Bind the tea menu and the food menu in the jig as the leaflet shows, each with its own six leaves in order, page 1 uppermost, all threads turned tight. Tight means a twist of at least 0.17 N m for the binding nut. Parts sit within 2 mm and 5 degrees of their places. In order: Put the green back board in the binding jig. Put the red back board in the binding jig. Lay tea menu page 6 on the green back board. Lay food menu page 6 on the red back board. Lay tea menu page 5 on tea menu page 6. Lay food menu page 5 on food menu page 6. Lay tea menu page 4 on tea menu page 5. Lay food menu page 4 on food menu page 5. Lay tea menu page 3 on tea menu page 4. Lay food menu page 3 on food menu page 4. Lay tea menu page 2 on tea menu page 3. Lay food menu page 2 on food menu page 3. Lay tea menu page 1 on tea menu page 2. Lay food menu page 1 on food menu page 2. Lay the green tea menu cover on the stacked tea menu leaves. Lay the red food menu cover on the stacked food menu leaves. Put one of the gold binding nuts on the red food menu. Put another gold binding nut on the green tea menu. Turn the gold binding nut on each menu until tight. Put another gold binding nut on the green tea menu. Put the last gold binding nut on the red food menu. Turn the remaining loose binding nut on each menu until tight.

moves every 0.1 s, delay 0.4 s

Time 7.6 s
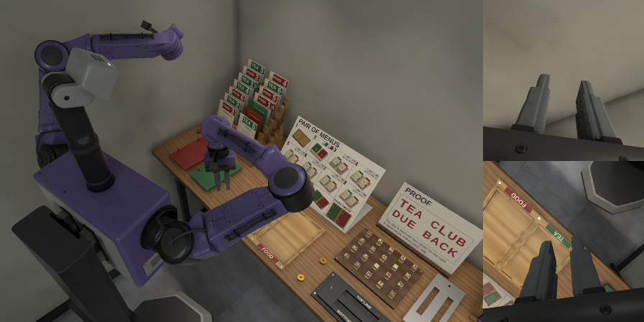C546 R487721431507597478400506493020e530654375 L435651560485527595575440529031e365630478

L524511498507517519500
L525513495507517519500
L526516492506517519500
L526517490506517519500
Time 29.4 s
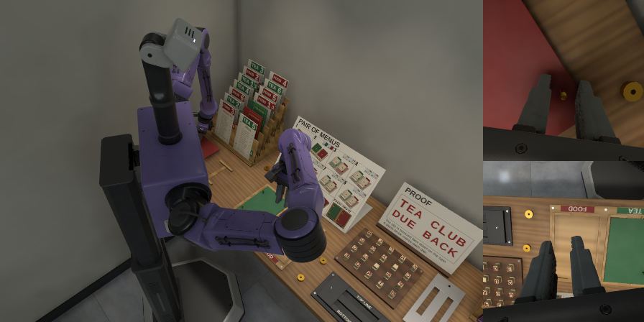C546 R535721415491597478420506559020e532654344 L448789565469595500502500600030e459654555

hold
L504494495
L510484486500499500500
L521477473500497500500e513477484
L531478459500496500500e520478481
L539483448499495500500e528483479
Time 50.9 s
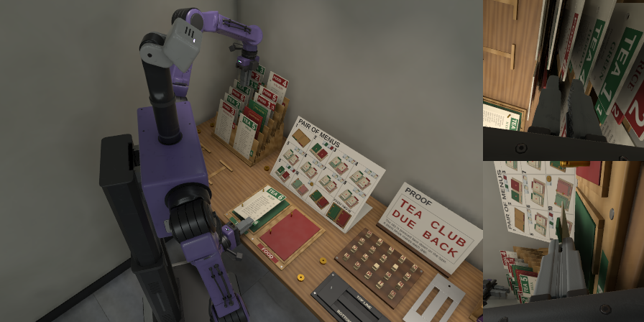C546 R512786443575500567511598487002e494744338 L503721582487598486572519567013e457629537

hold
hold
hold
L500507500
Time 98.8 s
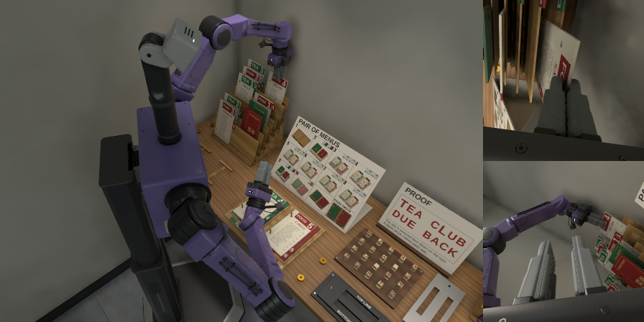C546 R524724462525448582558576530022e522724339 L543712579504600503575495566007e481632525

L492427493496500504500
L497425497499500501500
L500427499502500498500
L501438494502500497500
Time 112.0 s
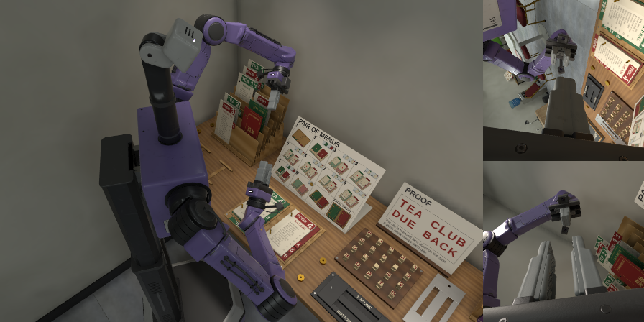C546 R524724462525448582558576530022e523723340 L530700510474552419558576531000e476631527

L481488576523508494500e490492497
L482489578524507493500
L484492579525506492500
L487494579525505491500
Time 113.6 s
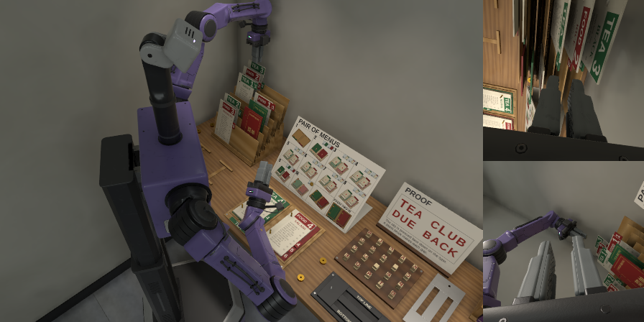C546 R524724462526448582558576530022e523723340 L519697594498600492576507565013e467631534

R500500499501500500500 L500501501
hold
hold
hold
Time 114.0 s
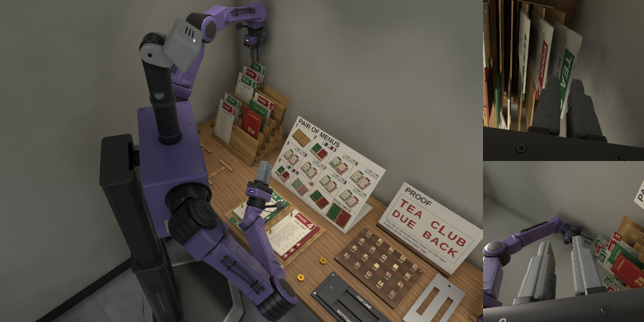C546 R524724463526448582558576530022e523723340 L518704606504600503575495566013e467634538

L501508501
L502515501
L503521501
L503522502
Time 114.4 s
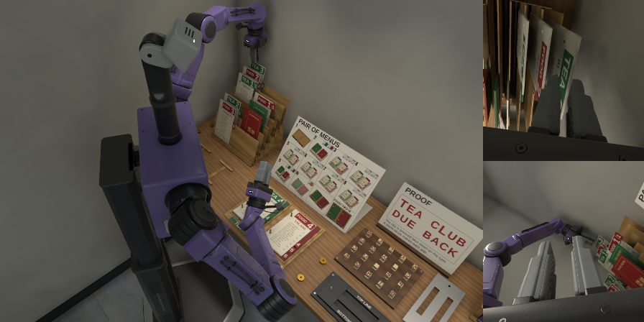C546 R524724462525448581558576531022e523723340 L518704606504600504575494566013e467634538

L502516501
L501515501500500500487
hold
hold
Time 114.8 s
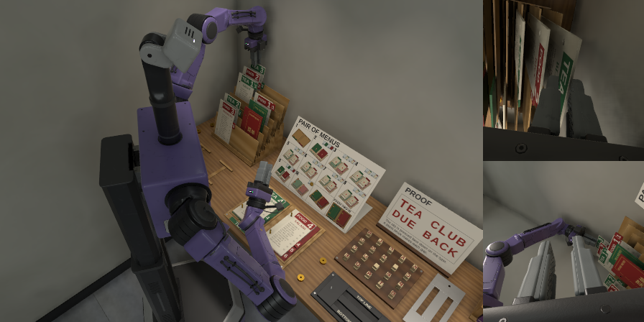C546 R524724462525448581558576531022e523723340 L519708606505600504575494566013e468635538

L499517500
hold
hold
L496504498496500504500
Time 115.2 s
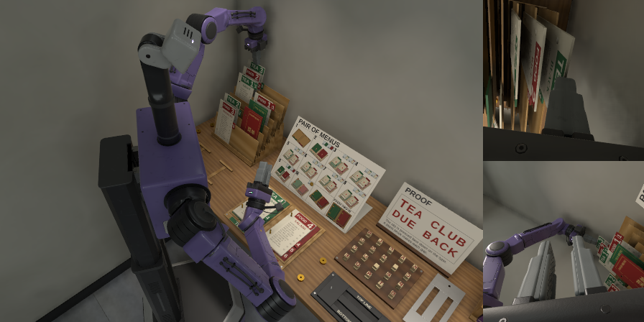C546 R524724462525447581558575531022e523723340 L520708607506600506575491566000e468635539

R502500503 L493483494494500506500
L491460492492500508500
L491438492494500507500
L493426493
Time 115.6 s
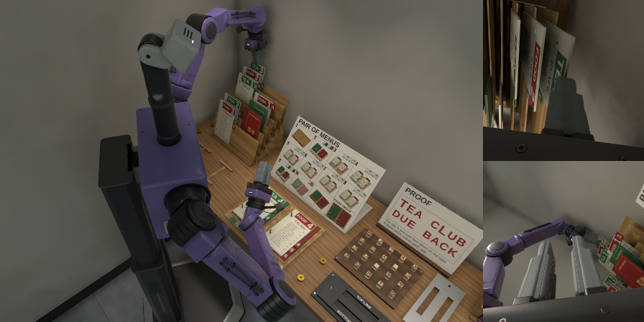C546 R524723462525447581558575531022e523723340 L520708607507600506574491566000e468635539

L497424496500500501500
L501424501502500498500
L504426504504500495500
L504435499503500495500
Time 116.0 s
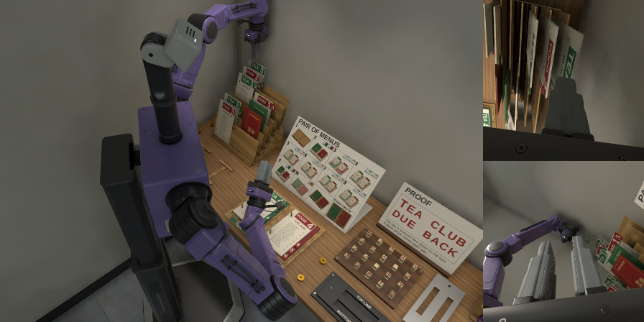C546 R525724463526448581558576530022e523723340 L517696605499600499575501567000e467635538

L505449487500500497500
L506471468494500500500
L508495449487500504500
L510515436482500506500e495479480
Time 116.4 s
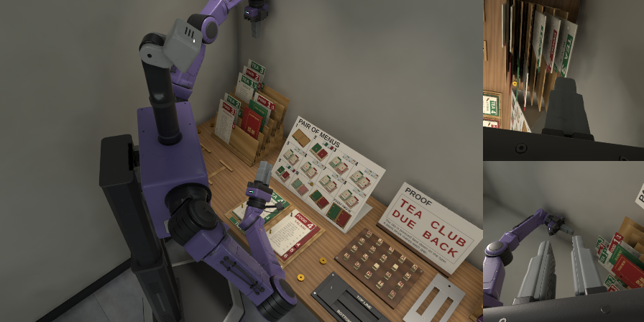C546 R525723463526448581558576531022e523723340 L518672605502600501575498567000e468635538

L511525430479500508500
L510528428478500509500
L510529428478500509500
L509529428478500509500
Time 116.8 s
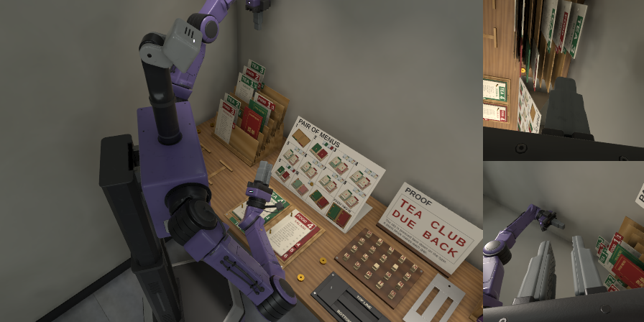C546 R524723462525448581558576531022e523723340 L520663595502600494574503567000e468634536

L509530428478499508500
L509530428477499508500
L509530429477499508500
L509531429477499508500e507500496
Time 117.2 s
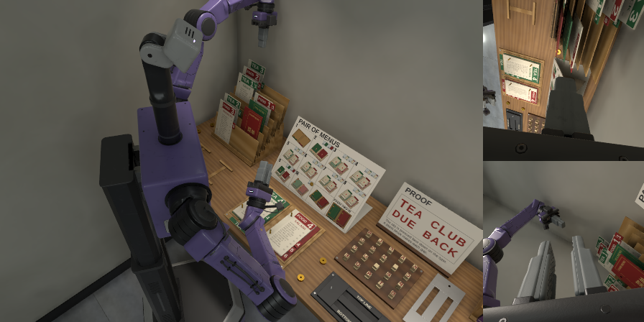C546 R525723463526448581558576531022e523723340 L523672572492596472573525563000e467628530

L508531430478499509500
L508532430478498508500
L508531431478498508500
L508532432478498508500
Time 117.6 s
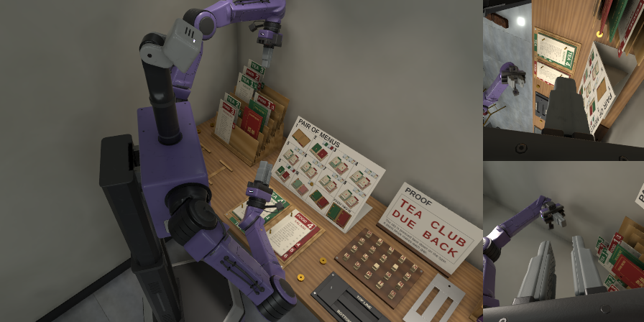C546 R525723462525448581558576531022e523723340 L526682549484585450569546555000e467626528

L508532433478498508500e519512502
L507526444481498507500
L504517464
L502507482
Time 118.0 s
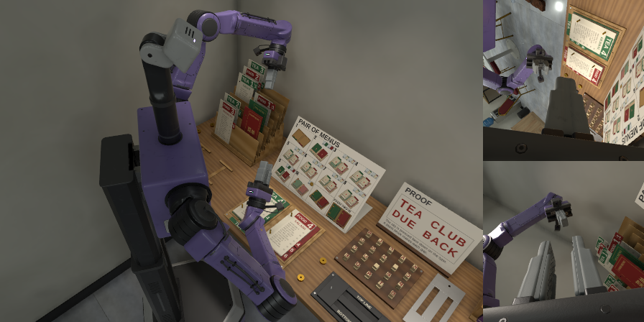C546 R525724462526448581558576531022e523723340 L528692527478569431564564543000e470627527

hold
hold
hold
L496497524508502499510
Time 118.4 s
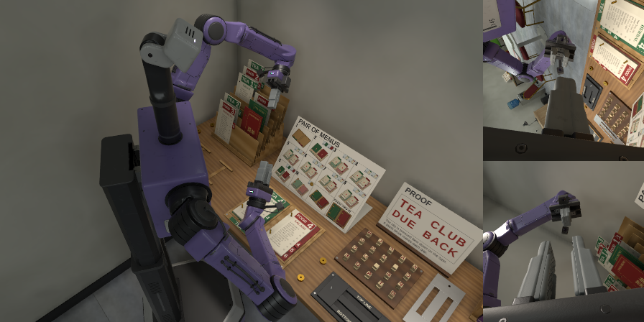C546 R525724462526448581558576531022e523723340 L530700511474553419558576531000e476631528

L491495548516504498513
L487492569522506497500e494495497
L485492576524506496500e496495496
L485492579525507495500
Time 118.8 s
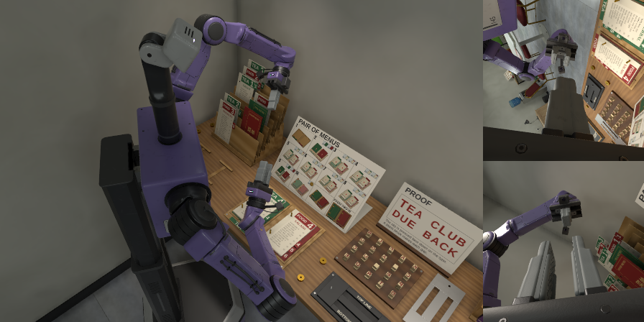C546 R524723463525448581558576531022e523723340 L530700510474552419558576531000e476631528

L486493580526506494500
L487495580526506493500
L488497581525504492500
L489499582524503490500
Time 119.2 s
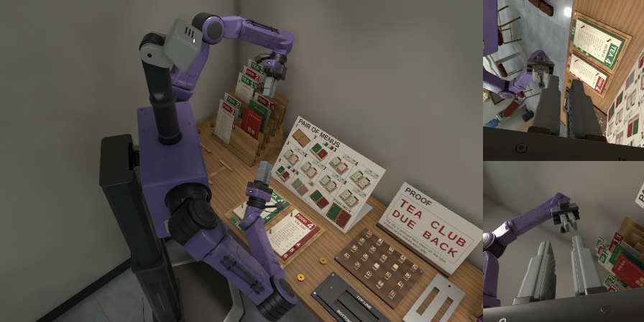C546 R524723463525448581558576531022e523723340 L526698531473570434563565543013e474630527

L489501583524502489500e494502507
L490502583524501487500
L491503582524501487500
L492503581524499486500
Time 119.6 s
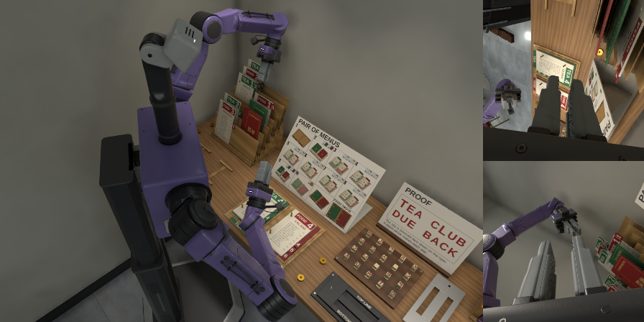C546 R525724462526448581558576531022e523723340 L523696556476587457570546555013e472629528

L493505579523498486500
L494516569520498487500
L496525555516498490500
L498523535511499494500
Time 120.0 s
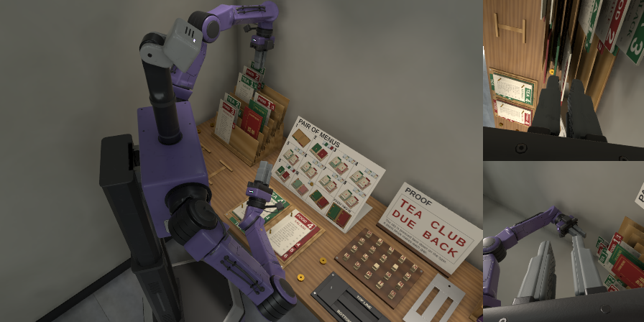C546 R525724463526448581558576531022e523723340 L520697582489597480575521563013e470630532

L499515518
hold
L500501501501500499500
hold
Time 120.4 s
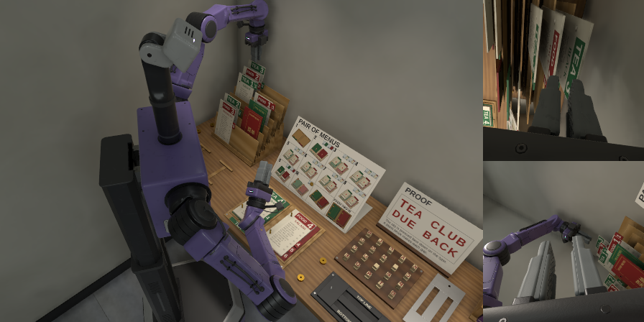C546 R524723463525448581558576530022e523723340 L518702603503600500575498566013e467633537

hold
L501507501
L502514501
L502520500
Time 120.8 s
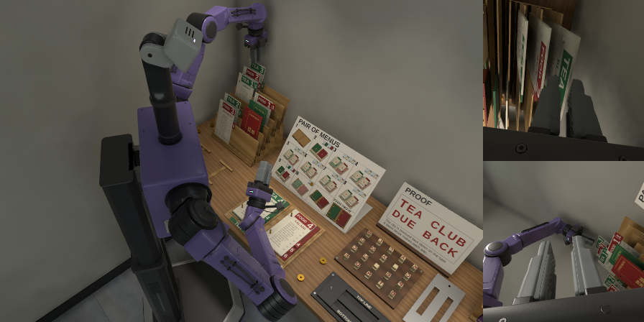C546 R525724462526448581558576531022e523723340 L518704606504600504575494566013e467634538

L502521500
L501515500
hold
hold
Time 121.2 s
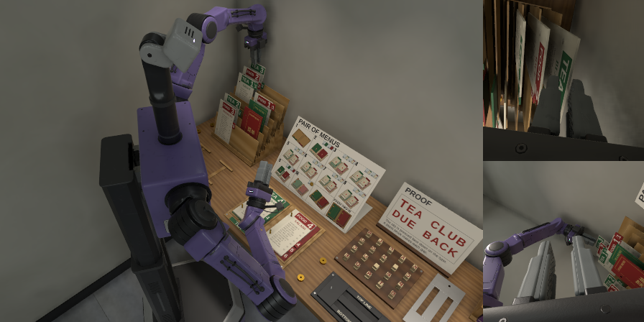C546 R525724463526448581558576531022e523723340 L519707607505600504575494566013e467635538

L500500500500500500487
hold
hold
hold
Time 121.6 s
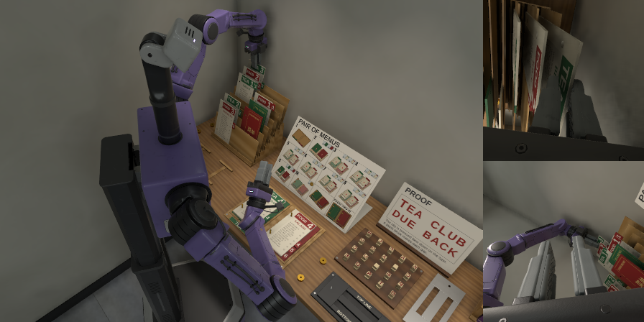C546 R525724463526448581558576531022e523723340 L519712607504600504575494566013e468636539

L502500501501500499500
hold
L501496500501500499500
L497478497499500502500
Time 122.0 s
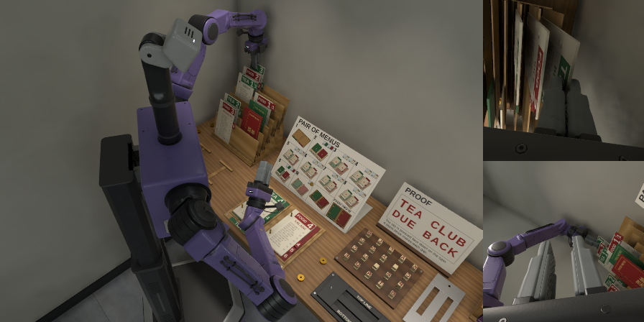C546 R524723462525448581558576531022e523723340 L519712606504600503575495566007e468636539

L493455494496500504500
L492437493495500505500
L493428493496500504500
L497426497499500501500
L501426501502500498500
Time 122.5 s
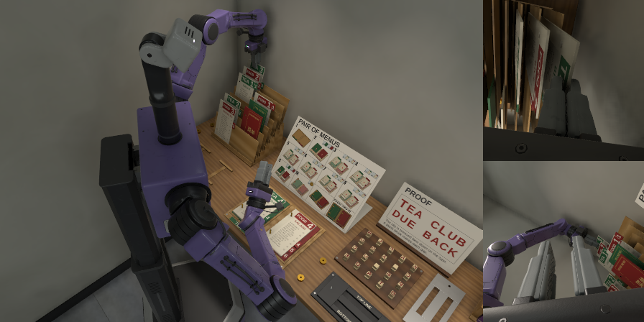C546 R524724463525448581558576531022e523723340 L519710606503600502575496566006e469636539

L504426504504500496500
L504429502505500495500
L505442492501500496500
L505460477496500498500
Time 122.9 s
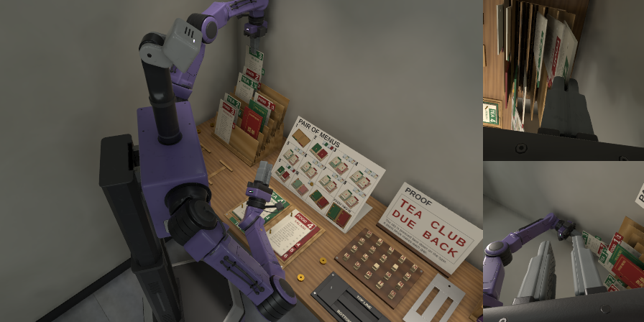C546 R524723462525448581558576531022e523723340 L516689604498600498575503566002e468634538

L507486458489500502500
L509506443483500505500
L510520432479500508500e495481481
L510526427477499508500e496483482
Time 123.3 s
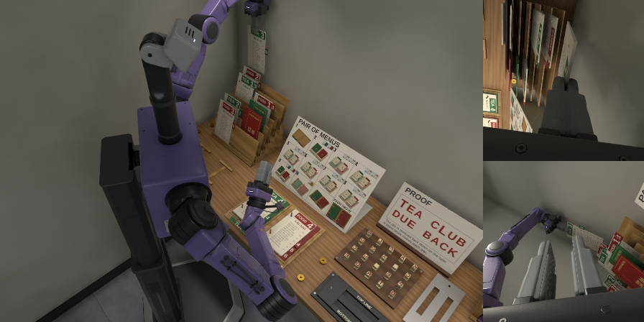C546 R525724463526448581558576531022e523723340 L518667604503600502575497566002e469635538

L509528427477499509500
L509529427477499508500
L509529428477500508500
L509530428477500508500
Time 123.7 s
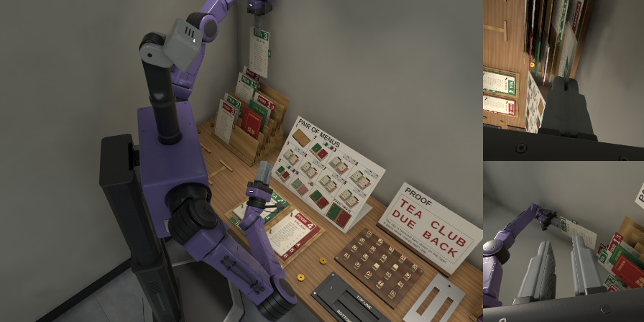C546 R525724463525448581558576531022e523723340 L521665589499599487575509566002e468632535

L509530429477500509500
L508531429478499509500
L508531430478499509500e507501496
L508531430479499508500e509502496
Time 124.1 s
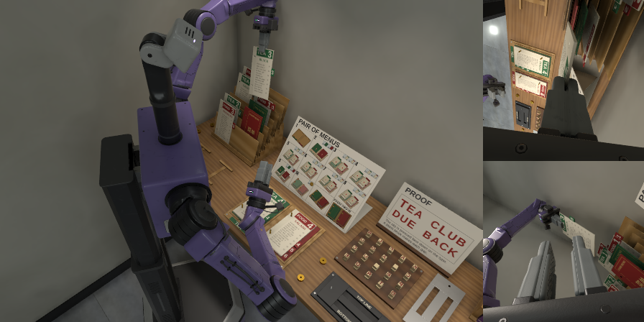C546 R525724463526448581558576531022e523723340 L524675566491593464572532562002e467627530

L508531431479499508500e512504497
L508531431479499508500e514506499
L507532432479499508500e517509500
L507530436481499507500
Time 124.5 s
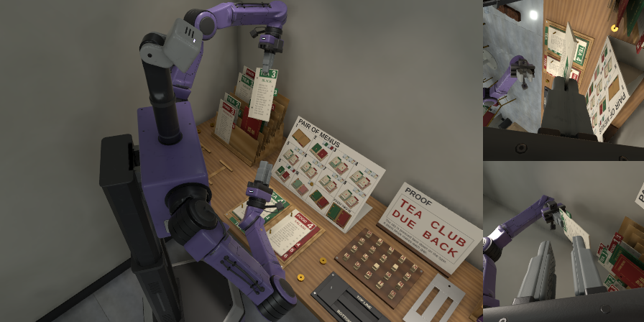C546 R525724463526448581558576531022e523723340 L526684544482580443568552552002e468627528

L505522454486499505500
L502512474492499503500
L500504490
hold
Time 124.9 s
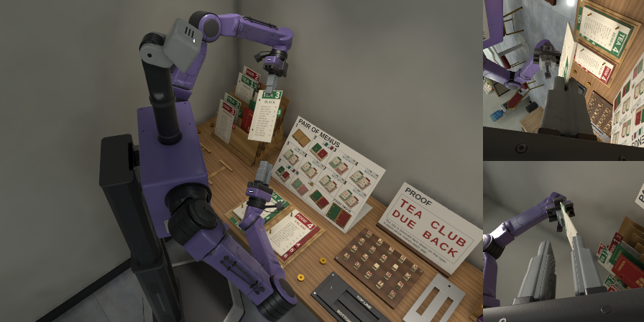C546 R525723462526448581558576531022e523723340 L529694522476563426562568539002e472628527

hold
hold
R503495507
R505490515
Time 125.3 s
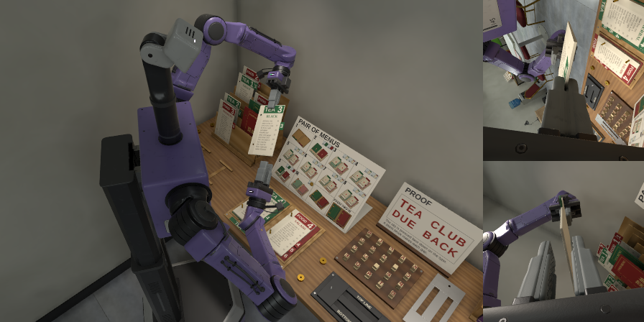C546 R525724462526448581558576531022e523723340 L530700510474553419558575530002e476631528

R506485522
R506485523
R504489517
R502494509
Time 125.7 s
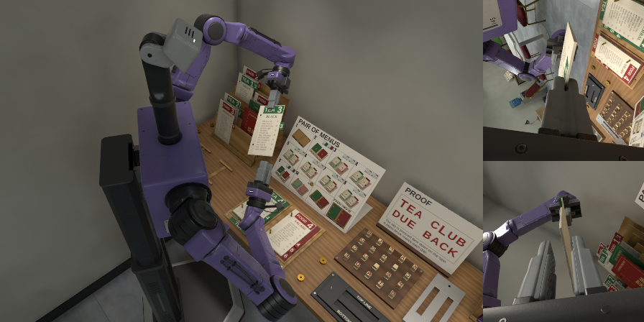C546 R525723463526448581558576531022e523723340 L530700510474552419558576530002e476631528

hold
R500499500500501500478
hold
hold
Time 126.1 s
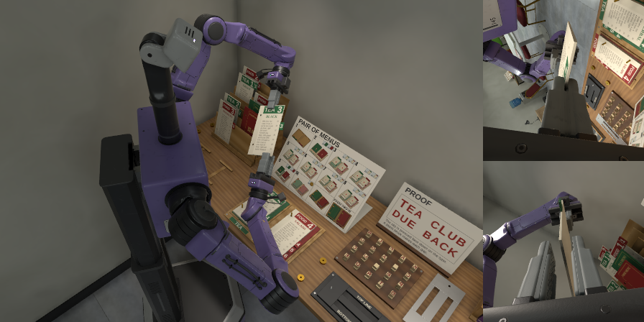C546 R527719470525447581558576531022e525724345 L530700510474552419558576530002e476631528

hold
hold
hold
L500500499500500500511
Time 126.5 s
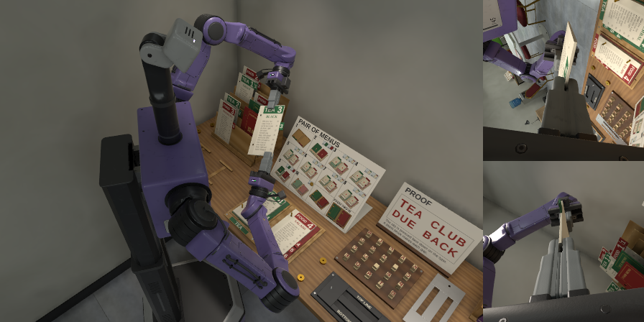C546 R527718470526448581558576530002e526724346 L530700510474552419558576530002e476631528

hold
L500500500
hold
hold
hold
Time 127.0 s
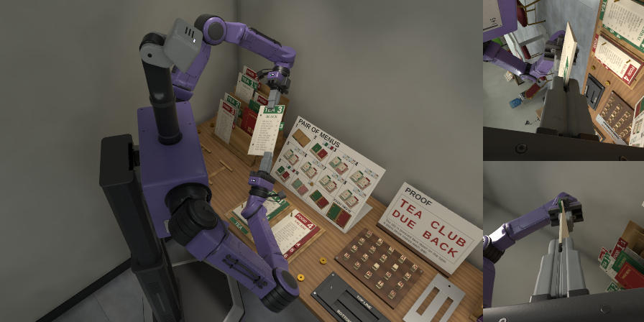C546 R527718470526448581558576530002e526724346 L530700510474552419558576530013e476631528

R499502498 L500498502
R495514486499502503500 L499492515503501502500
R491528474497504507500 L497485530507504503500
R487541467494508512500 L490483539513507505500
R486548466492510516500 L484485540517509506500e499496494
R485551468491512518500 L481490538521510506500
R485553470491513518500 L482494538523510504500
